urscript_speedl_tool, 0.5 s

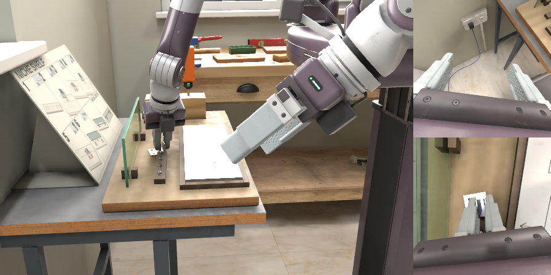R -119 363 966, -14 91 39, 94 1 33, 15. L 54 174 455, -69 69 19, 47 24 85, 94. Base. Camera 1190, 0 34 94, 100 1 0

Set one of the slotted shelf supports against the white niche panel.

speedl(in_tool([0.023, 0.005, -0.041, -0.06, -0.01, 0.12]), a=5) # right
rq_move(254) # right
speedl(in_tool([0.000, 0.000, 0.000, 0.00, 0.00, 0.00]), a=5) # left
rq_move(0) # left
set_base([0.000, 0.000, 0.000])
